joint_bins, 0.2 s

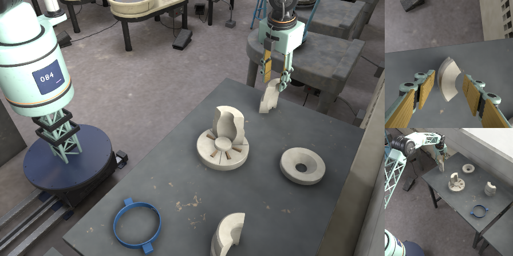R joints -20 59 65 9 52 120, 977 391 139, 4 14 -99, 97 -26 0, 61. Torso joints 166. Camera 1249 -548 808, -40 59 -70, 83 56 0

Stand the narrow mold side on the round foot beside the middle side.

128 128 128 128 128 128 31 128
